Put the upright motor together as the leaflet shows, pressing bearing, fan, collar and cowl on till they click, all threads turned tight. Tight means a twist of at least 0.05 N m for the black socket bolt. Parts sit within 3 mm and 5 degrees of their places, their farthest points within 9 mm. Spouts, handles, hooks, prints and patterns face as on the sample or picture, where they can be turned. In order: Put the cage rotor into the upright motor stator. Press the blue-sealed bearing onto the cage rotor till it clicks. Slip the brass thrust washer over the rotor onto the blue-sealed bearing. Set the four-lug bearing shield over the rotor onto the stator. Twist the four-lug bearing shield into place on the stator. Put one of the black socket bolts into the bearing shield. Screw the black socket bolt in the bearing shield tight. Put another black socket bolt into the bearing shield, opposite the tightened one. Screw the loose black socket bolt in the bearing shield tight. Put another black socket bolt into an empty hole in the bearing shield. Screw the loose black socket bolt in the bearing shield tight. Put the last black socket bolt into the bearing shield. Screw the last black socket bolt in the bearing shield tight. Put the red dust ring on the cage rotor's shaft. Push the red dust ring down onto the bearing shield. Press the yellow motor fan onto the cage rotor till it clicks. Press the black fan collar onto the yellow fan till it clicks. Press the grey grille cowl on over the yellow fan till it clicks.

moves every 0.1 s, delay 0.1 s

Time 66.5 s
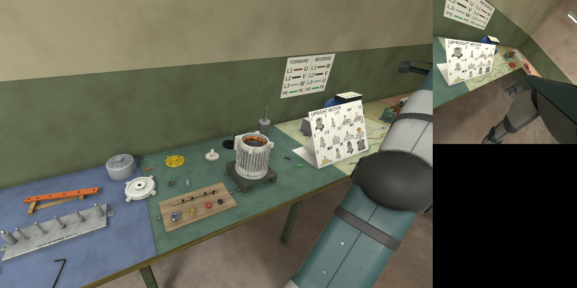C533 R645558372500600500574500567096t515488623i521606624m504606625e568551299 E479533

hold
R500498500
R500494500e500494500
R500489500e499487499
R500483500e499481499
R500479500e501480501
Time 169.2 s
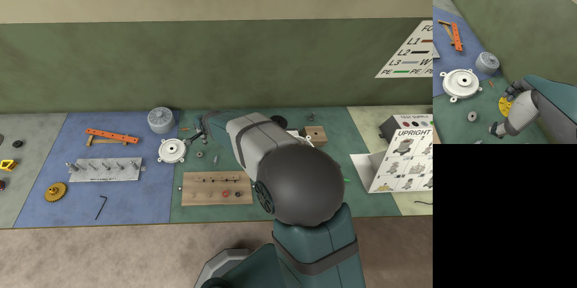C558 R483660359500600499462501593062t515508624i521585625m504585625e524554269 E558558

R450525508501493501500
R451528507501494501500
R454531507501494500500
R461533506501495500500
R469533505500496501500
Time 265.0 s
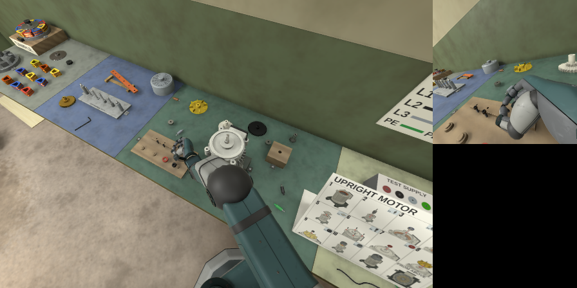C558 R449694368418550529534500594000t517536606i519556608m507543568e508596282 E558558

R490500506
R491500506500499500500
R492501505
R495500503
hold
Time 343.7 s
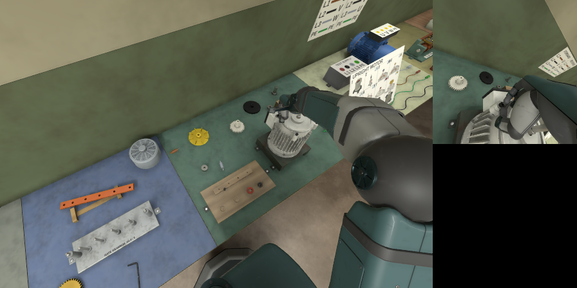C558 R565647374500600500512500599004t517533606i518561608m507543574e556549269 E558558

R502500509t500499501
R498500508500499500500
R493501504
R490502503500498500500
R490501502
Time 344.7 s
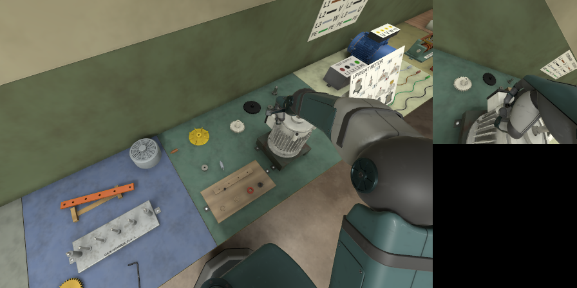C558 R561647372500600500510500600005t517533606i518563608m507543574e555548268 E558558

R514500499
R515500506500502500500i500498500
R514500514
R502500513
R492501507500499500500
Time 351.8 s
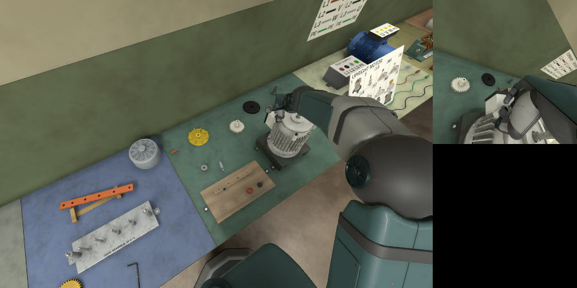C558 R561647374500600500510500600004t517532607i518561608m507543574e555550269 E558558

R507499493500501500500t501500500
R511500498500502500500
R513500499
R513500502500502500500
R513500506
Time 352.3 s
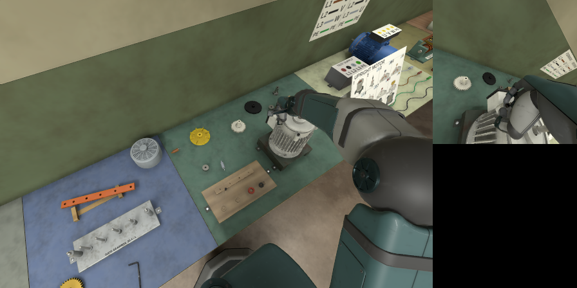C558 R563647372501600500510500599004t518533606i519561607m507543574e557548267 E558558

R513499505
R509500501
R499500500
R497500501t496500500
Rt496500500
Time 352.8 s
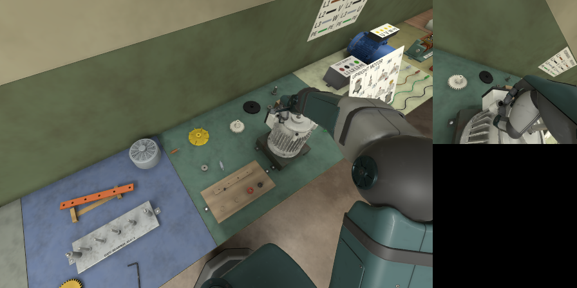C558 R566647373500600500512500599004t520533606i518561608m507543574e557549269 E558558

R498500500
Rt496500500
hold
R500500500500500500500
hold
R500500501t498499500
R501500506
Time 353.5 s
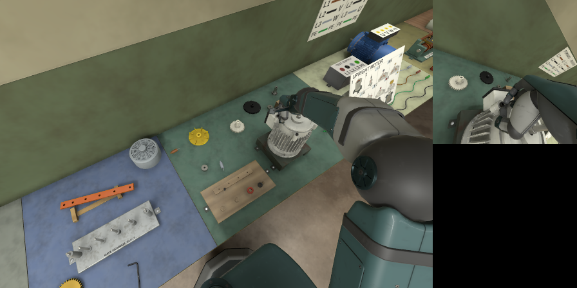C558 R565647373500600500512500599004t517533606i518561608m507543574e556549269 E558558

R501499509
R498499508500499500500
R493501505t498501500
R490501504500498500500t499502499
R489501502t501503499
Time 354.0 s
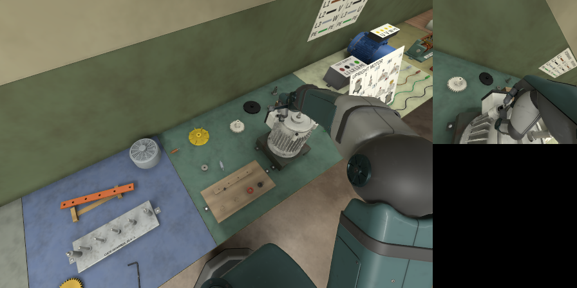C558 R564647376500600500511500599006t515531607i518561608m507543574e556551271 E558558

R492502493
R496502485t503504498
R502500486
R506499493500501500500t502500500
R510500498500502500500
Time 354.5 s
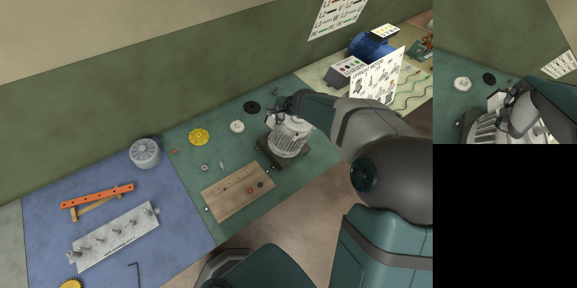C558 R561647372500600500510500600004t517534606i518563608m507543574e555548268 E558558

R514500500
R515499507500502500500i499499500
R514499515
R510499513
R495500506500499500500
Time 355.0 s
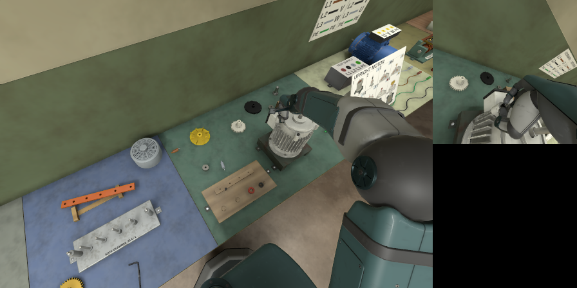C558 R566647375500600500512500599004t519533606i518561608m507543574e557550270 E558558

R488502504t496502499
R488502503500498500500t498503498
R489501494
R492501485t502504497
R500500486500501500500t502502499
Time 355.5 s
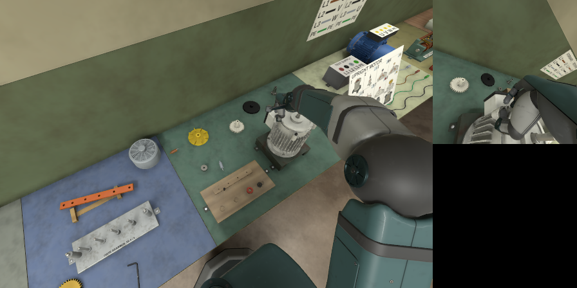C558 R561647375500600500509500600005t516532607i518561608m507543574e555550270 E558558

R508499493t501500500
R511500498500502500500
R513500500t500499501
R515500507500502500500
R515500515
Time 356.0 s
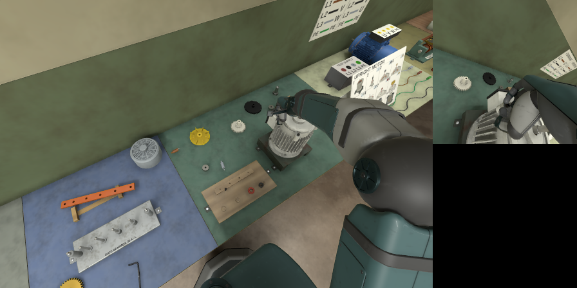C558 R563647371501600500510500599003t517533606i519561607m507543574e556548267 E558558

R511499514i498503502
R497499506500500501500
R488501504501499500500i500501500
R487501503501498500500t497503498
R490501494t500503497
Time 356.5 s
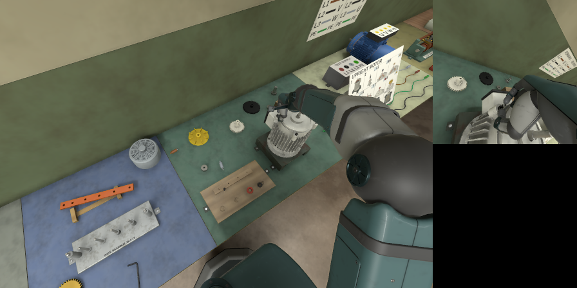C558 R564647376500600500511500599006t517531608i518561608m507543574e556551271 E558558

R493501485t501504497
R499500486t501502499
R506499493499501500500t501500501
R511500498499502500500t501499501
R513500499i500498500
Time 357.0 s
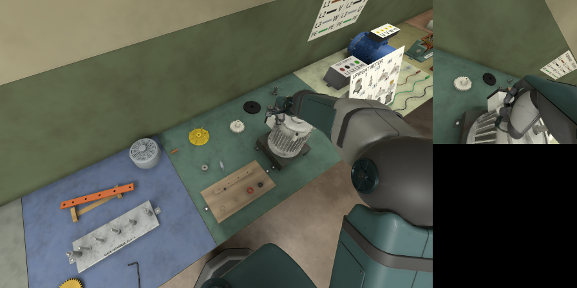C558 R561647371500600500510500600004t517534606i518562608m507543574e555548268 E558558

R513500503500502500500i499499500
R513500507i499499500
R513500505500502501500i498500500
R505500501
R498500501t497500500
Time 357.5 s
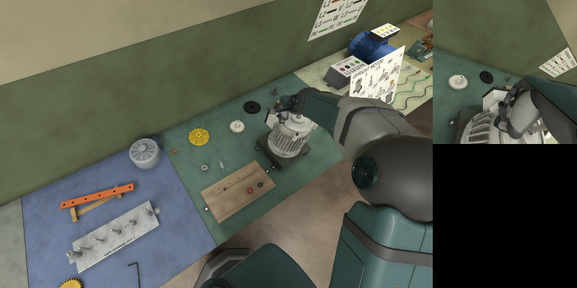C558 R565647373500600500512500599004t521533606i518561608m507543574e556549269 E558558

R497500501t496500500
Rt497500500
R499500500t497500500
R499500501t497500500
R500500500t497500500
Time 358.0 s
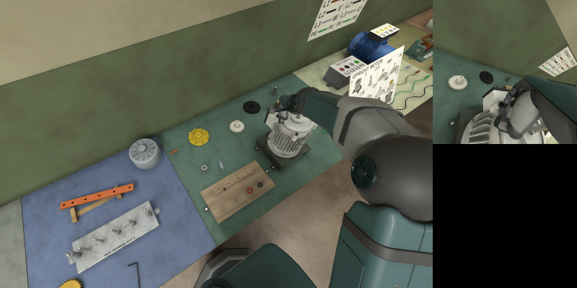C558 R565647373500600500512500599004t518533606i518561608m507543574e556549269 E558558

R500500500
hold
R500500501
R501500505
R501500509
R498500508500499500500
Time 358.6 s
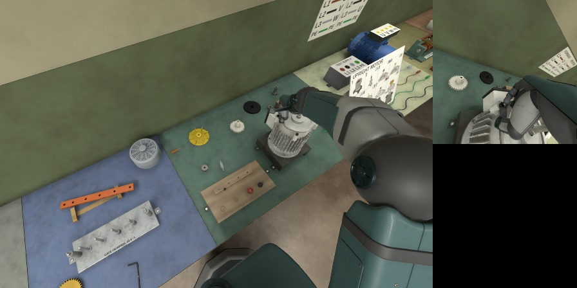C558 R565647374500600500512500599004t517532607i518561608m507543574e556550270 E558558

R493501504t499501500
R490502504500498500500
R489502502t501502499
R491502494t503503498
R495503486
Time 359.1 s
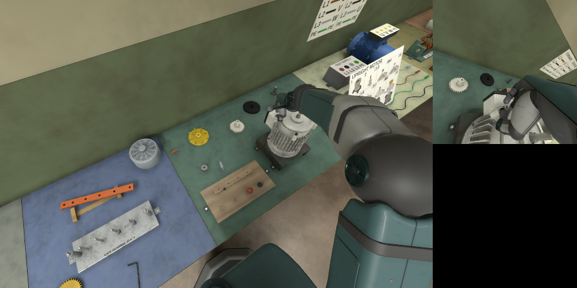C558 R562646376500600500510500599006t514531607i518561608m507543574e555551271 E558558

R502500487t502501499
R507499493500501500500t501500500
R511500498500502500500i500499500
R514500499t500499501
R515499506500502500500
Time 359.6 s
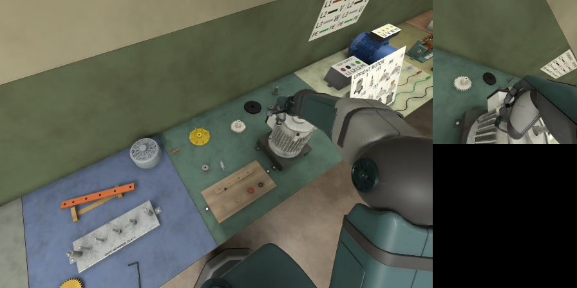C558 R563647371500600500511500599003t518534606i518561608m507543574e556548267 E558558

R514499514i499500500
R511499513
R495500506501499501500
R488502504501498500500
R488502502500498500500t498502498
